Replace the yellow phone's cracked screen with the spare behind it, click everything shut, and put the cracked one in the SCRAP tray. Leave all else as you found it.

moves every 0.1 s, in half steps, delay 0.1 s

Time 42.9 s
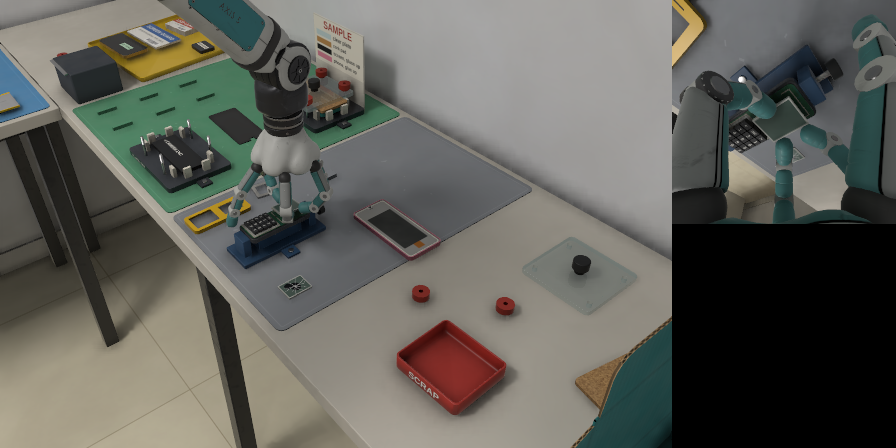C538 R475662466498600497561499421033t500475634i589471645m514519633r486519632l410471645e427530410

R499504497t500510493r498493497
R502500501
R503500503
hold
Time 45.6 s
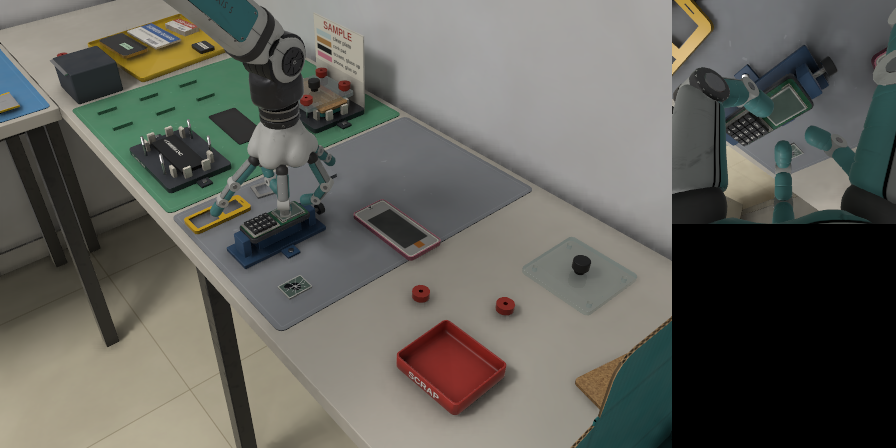C538 R474658466500600500561500421041t500472632i611464630m517523632r483523633l390464631e425526409

R499496497t500496500m502503500r499503499
R498494499t500496501m502503501r498504500
R495490507
R490486518500502500500
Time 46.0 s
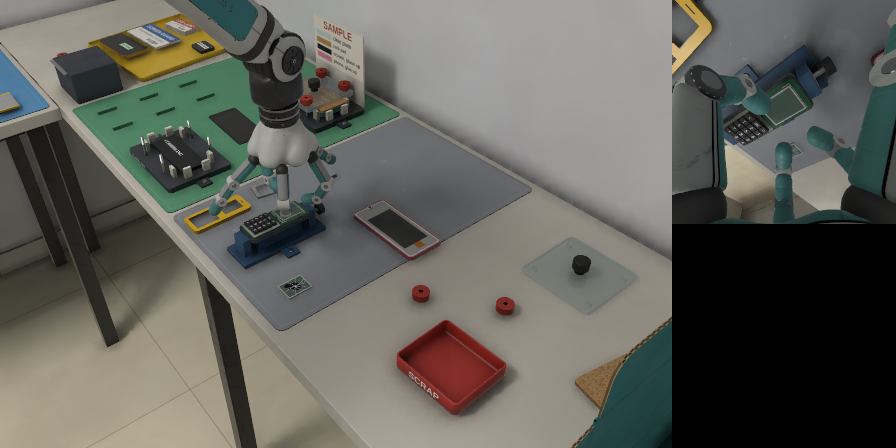C538 R475658466500600500561500421046t500469633i613464629m518525633r482524633l388464629e425526409

R480488541500508500500
R469494565500512500500
R463498584500514500500
R462500592500514500500
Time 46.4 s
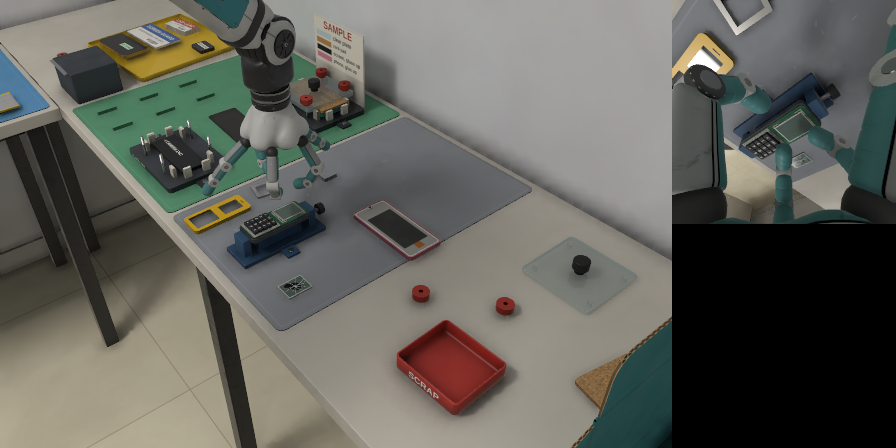C538 R470656478500600500556500417049t500468633i613464629m519526633r481526633l388464629e422528413

R464508587502514501500
R468520573502512501500
R478540545
R489554521501504498500
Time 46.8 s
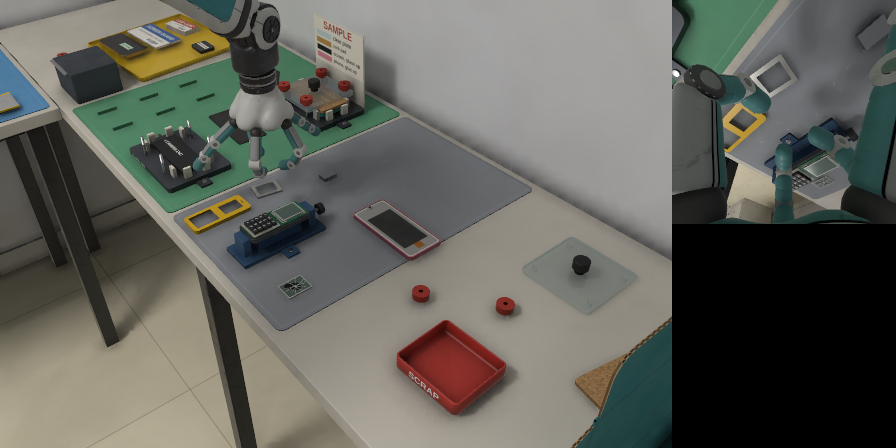C538 R463659496500600500548500412049t500468633i613464629m519526633r481526633l388464629e419539421

R496546505
R497526501
R499512497
R499506497
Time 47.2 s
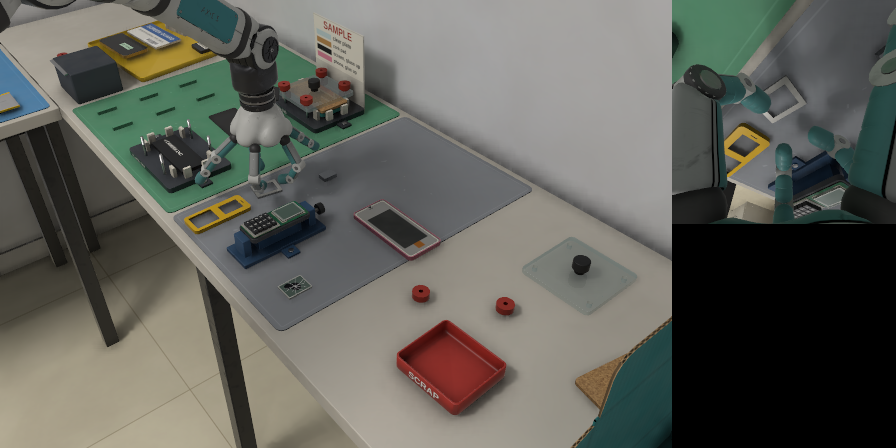C538 R462668498500600500546500411049t500468633i613464629m519526633r481526633l388464629e419547425

hold
hold
hold
R496512500
R491526505
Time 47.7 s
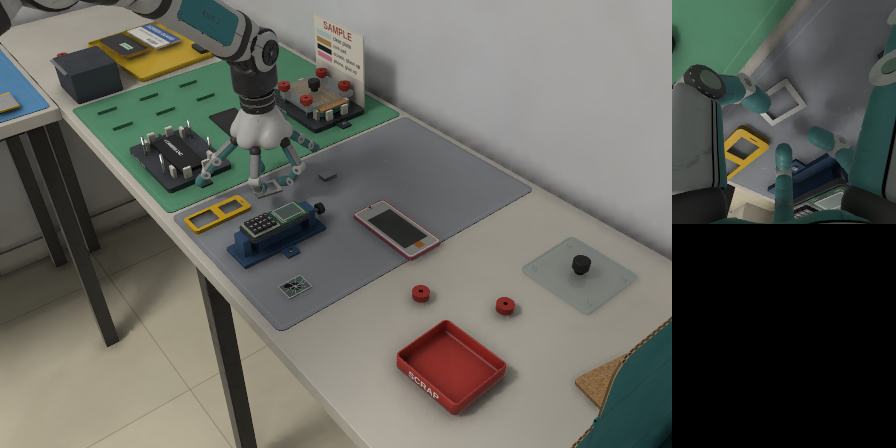C538 R462669497500600500546500411049t500468633i613464629m519526633r481526633l388464629e419548425

R494528504
R497518501
R499512497
R499504497
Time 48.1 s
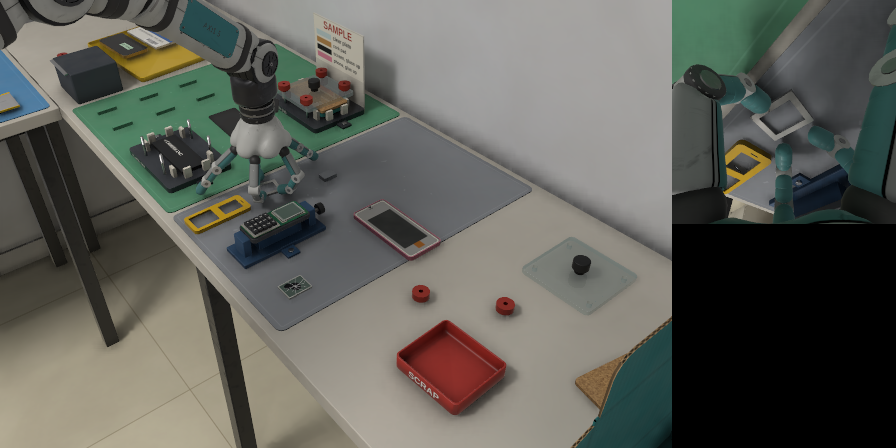C538 R461675498500600499546499411049t500468633i613464629m519526633r481526633l388464629e419552426

R499500497
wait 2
R499498497t500502499m499499499r501498499
R499500497t500505499m497496499r504495499
Rt500508500m495493500r506493500
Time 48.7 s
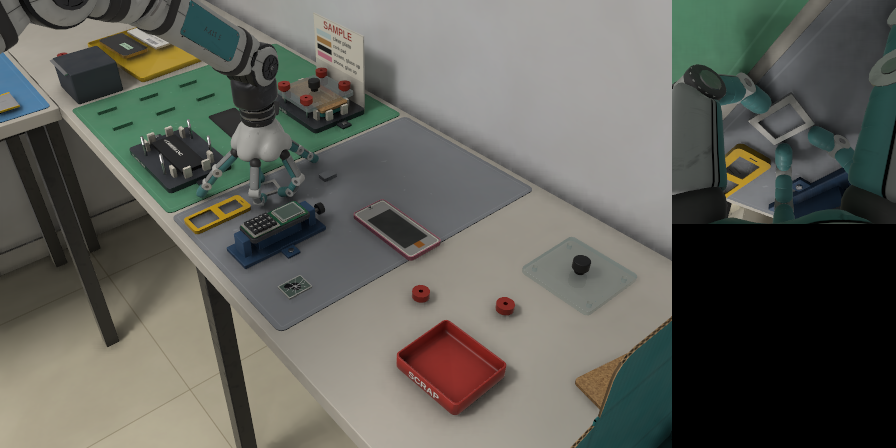C538 R461676498500600500546500411048t500468633i613464629m519526633r481526633l388464629e419553426

Rt500508500m497496500r503496500
Rt500497501m500500499r500500499
R497500497t500498498i499500501m499498497r501498497l501500501
Rt500499498i497501503m498496497r501497497l502501502
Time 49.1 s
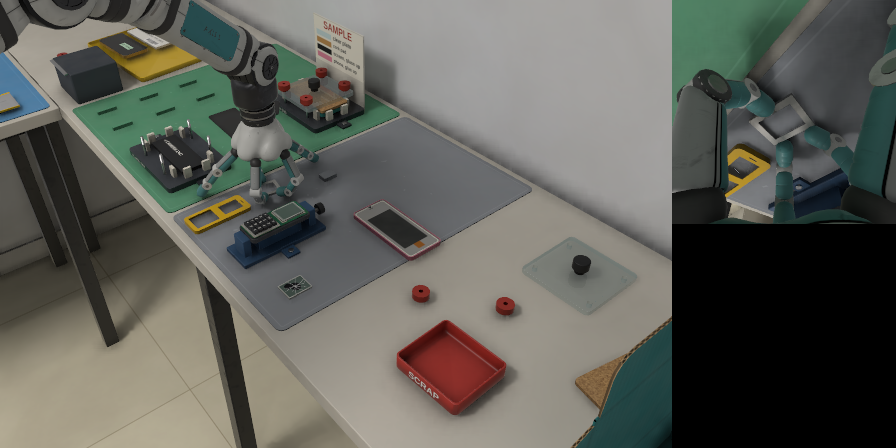C538 R461675499500600500546500411041t500473634i613464629m517524634r484523634l388464629e419553426

Rt500503497i495502505m497495498r503495498l504501504
Rt500504498i494502506l506502505
R498496499t500505498i493502506l506502505
R498488499i494502505m498496498r502495498l506502505
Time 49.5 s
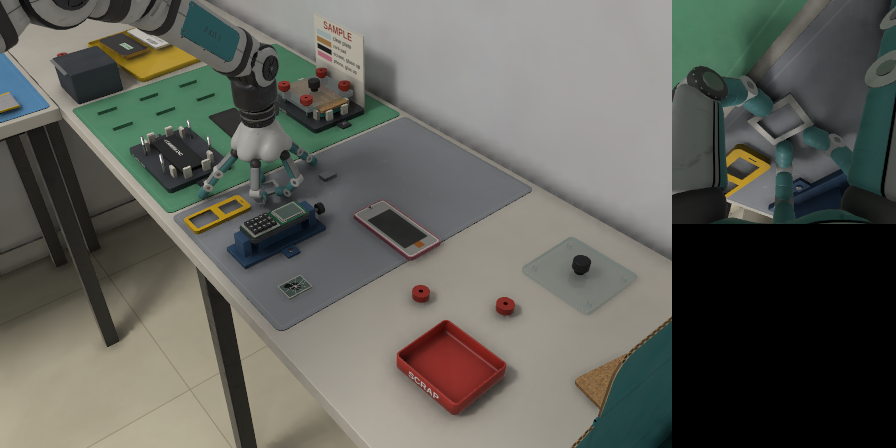C538 R461676498500600500546500411039t500471632i609465633m515522632r485522632l391465633e419553426

R499478497t500506497i494502504m499495498l506502505
R499458497i495501503l506502504
R500440496i497501502l506502504
R504426482500498500500i494502504r501495498l507502504
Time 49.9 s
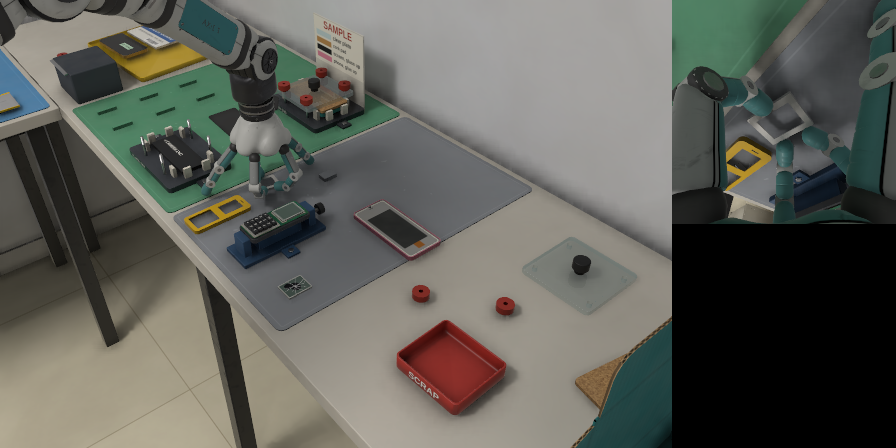C538 R461671499500600500546500411039t500471633i601467639m515522632r485522632l398467638e419550426

R512424464500496500500i494502504l507502504
R525442437500492500500l507502504
R535470415499486502500l507502504
R538488403499484502500
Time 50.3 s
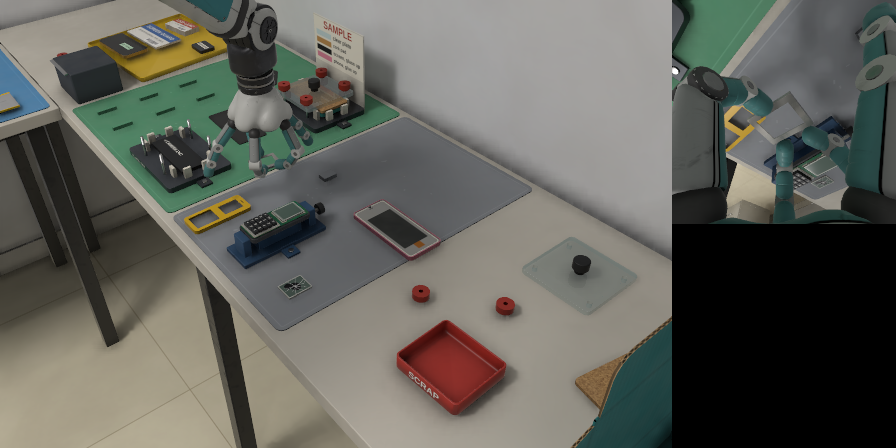C538 R464657491501600500549500413039t500471633i596469643m515522632r485522632l406469643e419536420

R538494403500486500500
R532498416500488500500i499500500m500494498r500494498
R525500432500490500500
R515508456498494499500
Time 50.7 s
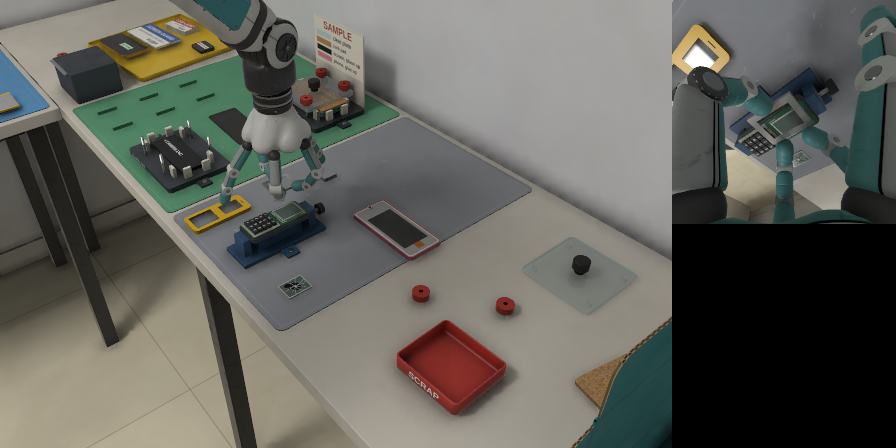C538 R472656472500600501558501419039t500471633i594469643m515522632r485521632l410471645e423527411

R507512479498496499500i497501501
R501512494
R499506497i496501502m501494498r499494498
hold
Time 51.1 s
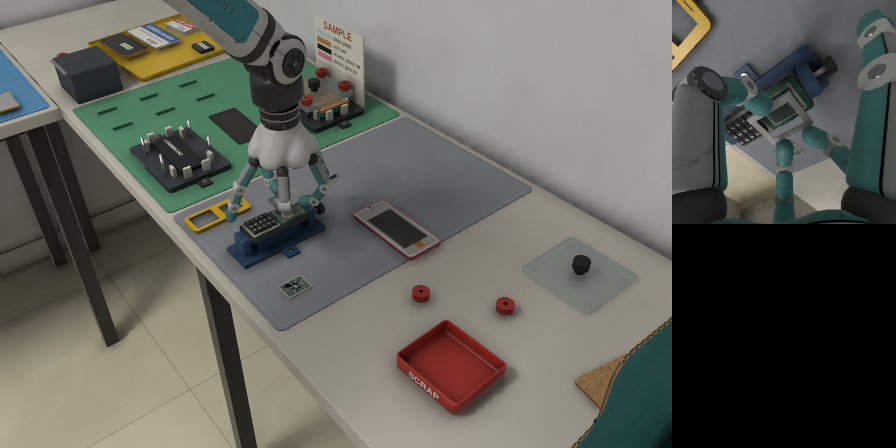C538 R475658466500600500561500421038t500470633i591470644m515521633r485521633l411471645e425526409

hold
hold
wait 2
R501508498504500502500
R501518498507502505500
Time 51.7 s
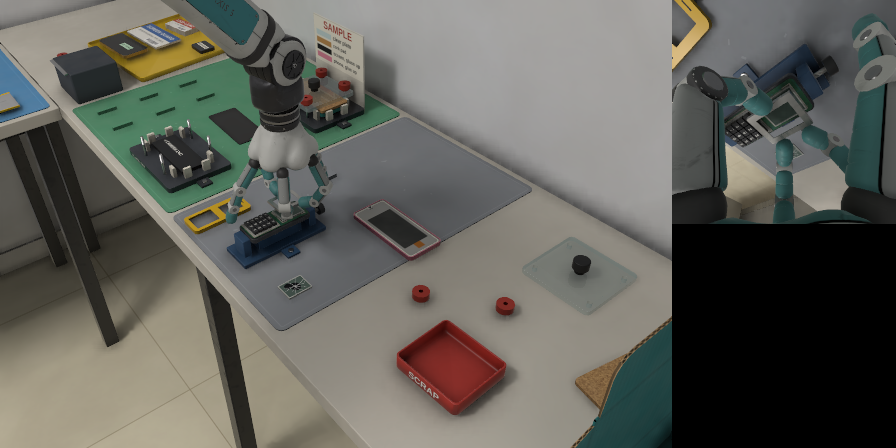C538 R475659466500600500561500421038t500470633i589471645m515521633r485521633l411471645e425527409

R501520498507502505500m502494498r498494497
R499516497
R497510497
R499504497
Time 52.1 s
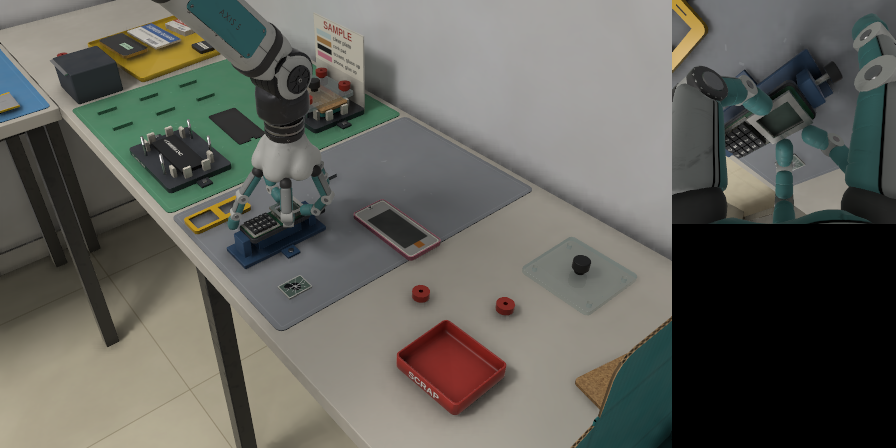C538 R475663466497600503560504420038t500470633i589471645m515521633r485521632l411471645e427529409

R498500499
R498498499
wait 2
Rt500504498m500497499r500497499
R498496499t500499500m500499500r500499500
Rt500499501m500501500r500501500
R498494499m501501500r499501500
R496486498
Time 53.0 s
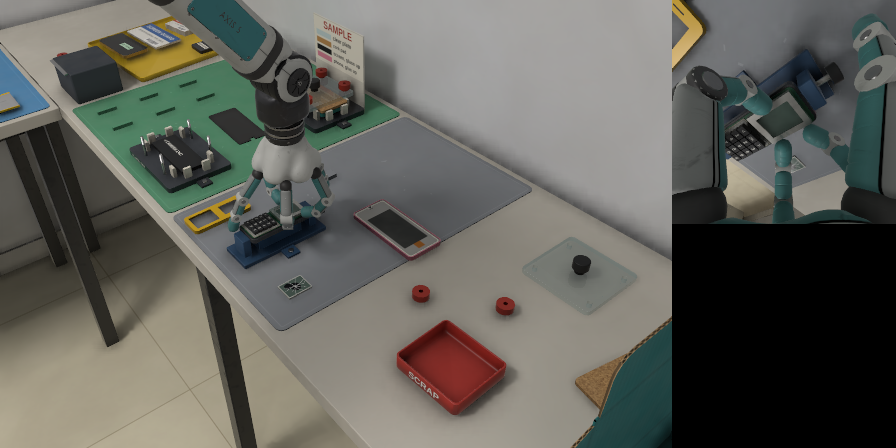C538 R475664466497600504560505420040t500469633i589471645m516521633r484521633l411471645e428530409

R496476498498500499500t500499502m502501500r499501500
R496472498495498496500t500499502i503499499m502502500r498502500l497499499
R496474500493498495500t500499500i512496493m503504500r498504500l488496493
R496484500495500496500i513496492m502504500l484495490
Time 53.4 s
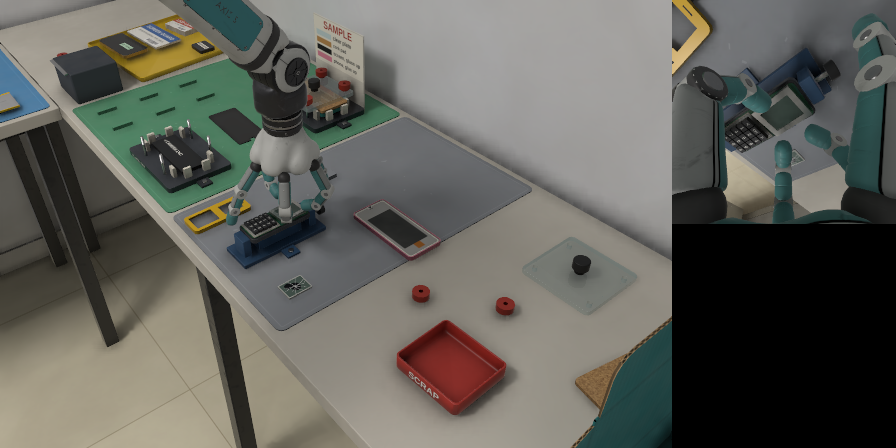C538 R475660466498600503561503421043t500468635i589471645m518522633r483522633l411471645e426527409

R500492500t500500498i513496492m501503500l485495489
Ri512496491l489496491
Ri510497492m499501500r500501501l491497493
Rt500505503m494494502r505493502
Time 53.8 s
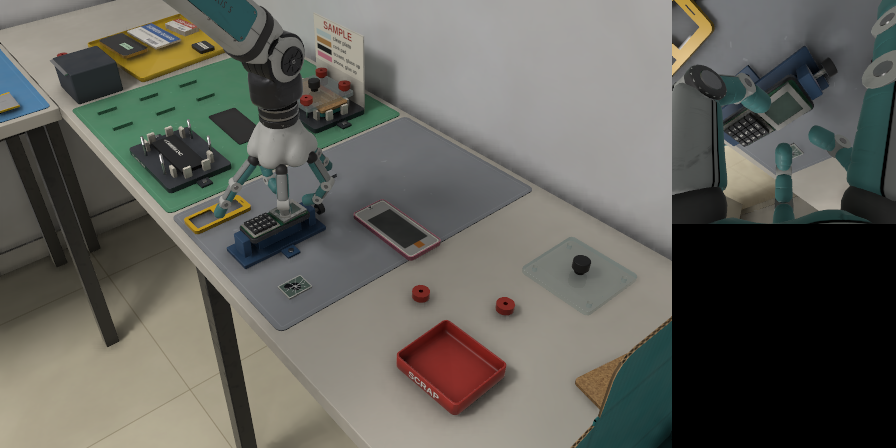C538 R474658466500600500561500421048t500468634i604466637m520526633r481526633l395466636e425526409

Rt500513506
Rt500513505m495493502r505493502
Rt500515502i503499497m495493502r505493502
Rt500508501m495493501r505493501
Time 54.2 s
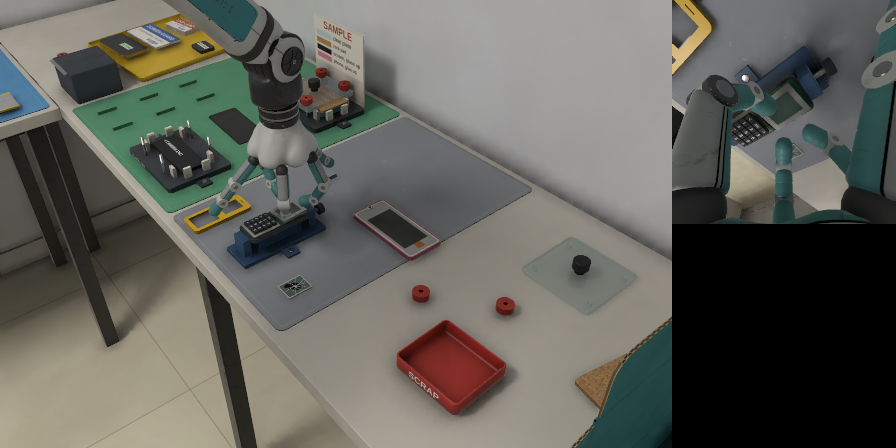C538 R474658466500600500561500421032t500478639i609465633m515521635r485520635l388463630e425526409

Rt500505501m495493501r505493501
Rm495493501r505493501
Rt500500501r504495502
Rm498497503r502498503
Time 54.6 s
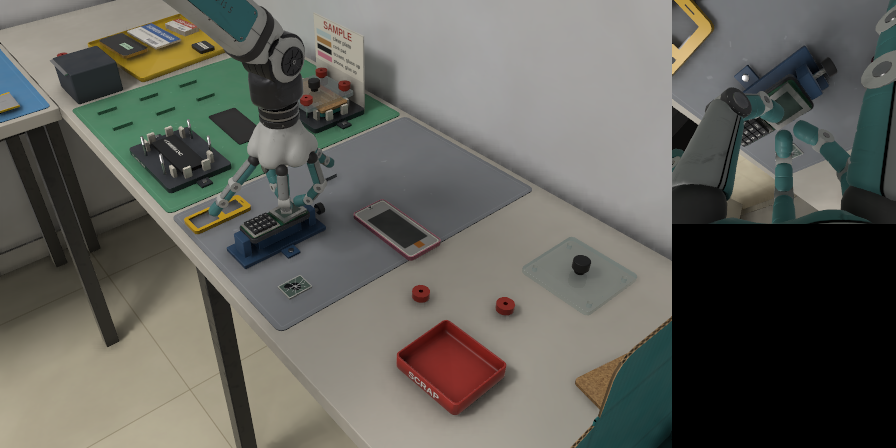C538 R474658466500600500561500421015t500486640i609465633m509514637r491513637l388463630e425526409

Rm500500504r499501504
Rt500499501m502502504r498503505
Rm503503505r497504505
Rt500498503m503504505r497504505
Rt500497503
